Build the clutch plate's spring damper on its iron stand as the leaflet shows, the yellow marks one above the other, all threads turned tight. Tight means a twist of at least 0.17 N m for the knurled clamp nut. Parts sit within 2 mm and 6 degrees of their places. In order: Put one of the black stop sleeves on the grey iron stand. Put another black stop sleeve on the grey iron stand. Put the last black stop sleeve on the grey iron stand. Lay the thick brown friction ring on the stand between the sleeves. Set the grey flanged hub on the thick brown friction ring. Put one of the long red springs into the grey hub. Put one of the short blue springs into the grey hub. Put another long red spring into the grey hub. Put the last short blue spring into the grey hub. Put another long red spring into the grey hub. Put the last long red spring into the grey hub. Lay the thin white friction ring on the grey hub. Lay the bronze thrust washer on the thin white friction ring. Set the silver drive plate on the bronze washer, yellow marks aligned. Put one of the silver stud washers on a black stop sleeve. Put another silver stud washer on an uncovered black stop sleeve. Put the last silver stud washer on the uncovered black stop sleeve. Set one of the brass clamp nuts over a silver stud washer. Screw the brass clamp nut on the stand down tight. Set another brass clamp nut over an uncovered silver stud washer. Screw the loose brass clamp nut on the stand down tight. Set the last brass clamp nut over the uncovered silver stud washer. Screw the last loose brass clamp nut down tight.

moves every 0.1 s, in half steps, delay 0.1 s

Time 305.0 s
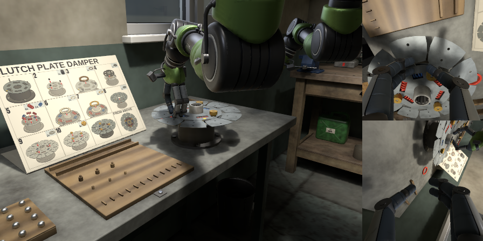C519 R573547521417552481461421454026t500477646i512521647m488521647e603510438 L494561454499600499449501586020t500513642i512476646m488477646e523511355

L577496497t500516504
L573498474t500518505
L541500469t500519505
L486504463t500518504
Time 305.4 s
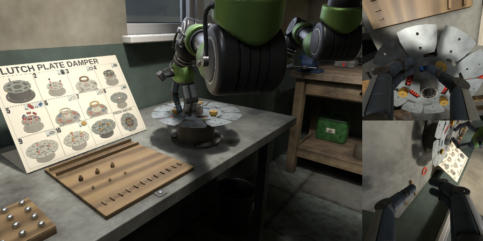C519 R573547521417552482461421453026t500477646i512521647m488521647e603510438 L502560452500600501449499586028t500522645i512476646m488477646e525511353

L448502485
L434502512
L452502541t500509501
L480502563
